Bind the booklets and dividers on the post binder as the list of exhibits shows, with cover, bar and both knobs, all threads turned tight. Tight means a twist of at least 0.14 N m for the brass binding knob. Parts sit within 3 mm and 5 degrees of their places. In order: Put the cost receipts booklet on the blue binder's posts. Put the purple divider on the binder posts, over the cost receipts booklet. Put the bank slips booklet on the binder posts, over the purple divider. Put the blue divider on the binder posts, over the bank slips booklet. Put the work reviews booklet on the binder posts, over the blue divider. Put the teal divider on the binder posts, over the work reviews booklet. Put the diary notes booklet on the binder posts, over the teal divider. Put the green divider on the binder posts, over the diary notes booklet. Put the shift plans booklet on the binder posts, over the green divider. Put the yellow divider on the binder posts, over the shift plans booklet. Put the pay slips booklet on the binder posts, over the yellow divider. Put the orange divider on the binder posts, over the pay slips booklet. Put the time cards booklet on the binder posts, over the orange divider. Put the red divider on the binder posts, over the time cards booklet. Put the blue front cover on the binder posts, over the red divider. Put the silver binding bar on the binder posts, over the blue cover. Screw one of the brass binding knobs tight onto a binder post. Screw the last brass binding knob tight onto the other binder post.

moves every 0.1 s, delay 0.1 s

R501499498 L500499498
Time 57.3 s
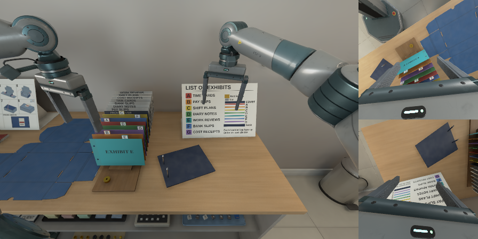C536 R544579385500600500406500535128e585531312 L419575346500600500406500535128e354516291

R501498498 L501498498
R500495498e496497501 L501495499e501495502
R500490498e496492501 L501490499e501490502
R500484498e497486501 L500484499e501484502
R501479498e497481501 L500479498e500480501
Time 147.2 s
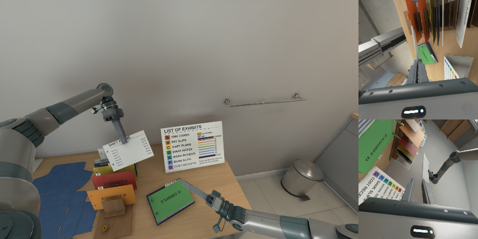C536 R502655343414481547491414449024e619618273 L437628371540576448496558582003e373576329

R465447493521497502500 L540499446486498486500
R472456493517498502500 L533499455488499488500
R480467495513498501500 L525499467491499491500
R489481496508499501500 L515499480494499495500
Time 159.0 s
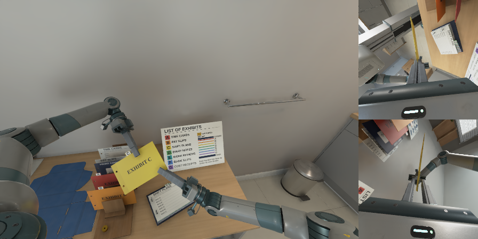C536 R478635345414468539494429429001e605621282 L454626355552559438506570571001e372580326

hold
L501499499500500500519
hold
R501498498
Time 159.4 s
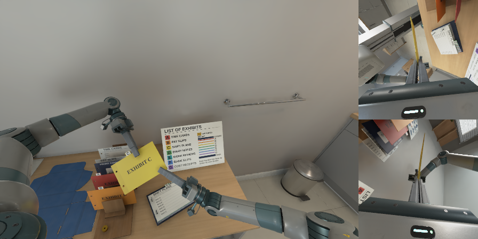C536 R478635345414468539494429429001e605621281 L454626355552558438506570571020e372580326

hold
R502499498 L499497500
R508502495 L491488509
R516506492 L482481519501500501493
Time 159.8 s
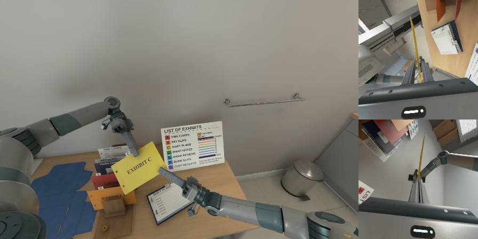C536 R479635345414468539494429429001e606621281 L454625356552558438506570571020e373580326

R522513493495501500500 L473485525504500504500
R525521496488501500500 L467497525508501509500
R528529499482501500500 L462512523512501513500
R530534500479501500500 L459521521515502516500
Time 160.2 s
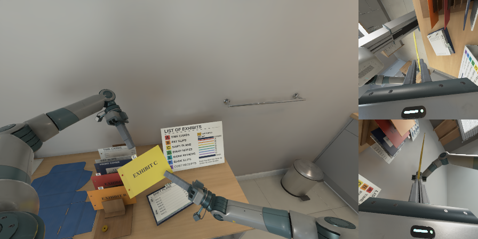C536 R488643343414475544493420440001e611621277 L441624366545569443499564577013e373577328

R532537501477502500500e518493492 L457527520516502517500
R533538500476502499500e518491493 L457528520517502518500
R533538500476502499500 L457528521517502518500
R533539500477501499500 L457527522517502518500
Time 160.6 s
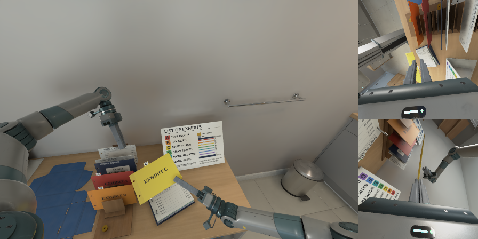C536 R498655344415487551491408462001e618619274 L428633373530584456491549587013e370575326

R533540500477501499500 L457527522517502518500
R532542500478501499500 L458528522517502518500
R526547499481501499500 L461534522515501516500
R518551498487501499500 L468539520513501513500e499504498
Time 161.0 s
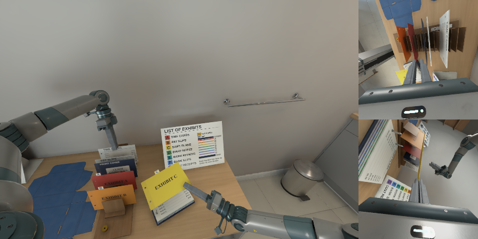C536 R509670344415502553490401488001e622616273 L413643381511595472485529594013e367574323

R509546499493501500500 L478538516508501509500e503506501
R504536499 L488531511505501505500
R501523498 L496519505
R501514499
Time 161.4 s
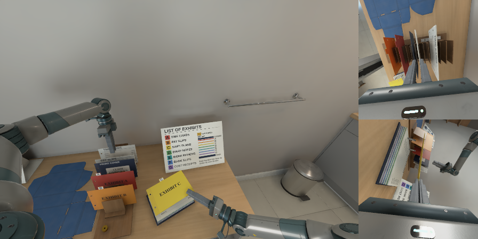C536 R511684344416505553490401494001e617620273 L407655386503598479484521596013e368576323

hold
R500503498
L501498499
hold
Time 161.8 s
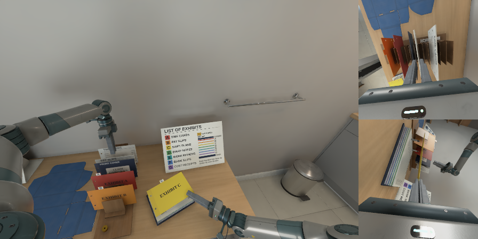C536 R511686344416505553490401494001e616621274 L407656386503598480484520597013e368576323

hold
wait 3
R501499499500500500500
R501501499 L500503497
R500503499500499500500 L501511496
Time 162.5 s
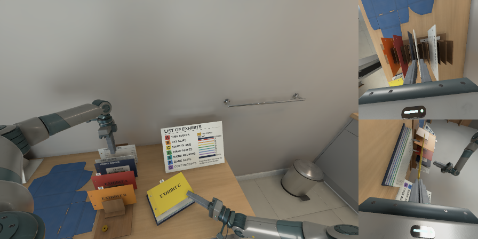C536 R511686344416506553490401494001e616621274 L407656386503598480484520597013e368576323

R500506498 L501518494
R500509498500499499500 L502523493500499499500
R500513499 L501524492
R500516500499500500500 L501524493
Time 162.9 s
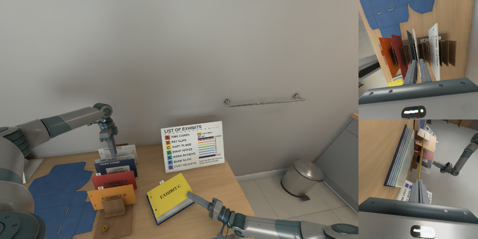C536 R511689344415506553489401494001e614622274 L408662384504598479483521596013e368578323

R500519499497500500500 L501522493
R501518500496500500500 L501519494
R501514499 L501514495
hold
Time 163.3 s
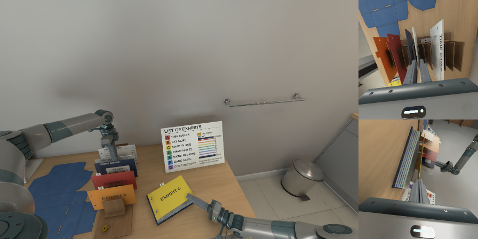C536 R511695344415508552489401497001e610624275 L408670383504598479483521596013e369581322

hold
L501499498
R501499499500500500512 L501499498500500500487
hold
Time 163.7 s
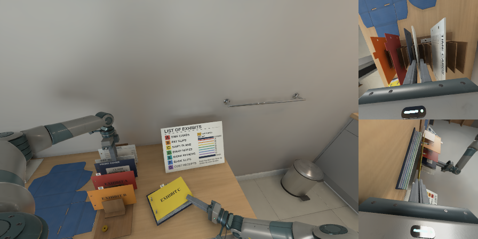C536 R511696344415508552489401498001e610625275 L408671382504598480483521596013e369581322

hold
hold
R503500499498500500500 L501493499
R508503499495501499500 L500483501
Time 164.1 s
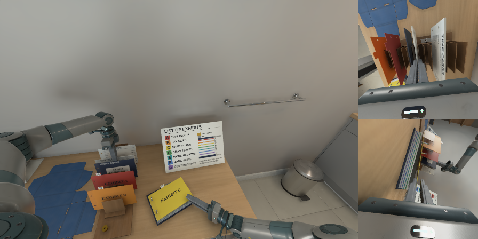C536 R511696344415509552489401498013e610624275 L408671382504598480483521596003e369581322

R518505501493501499500 L499467505
R529505502493501499500 L499451508
R539503504495501499500e513484506 L499440511
R546500504 L499434511
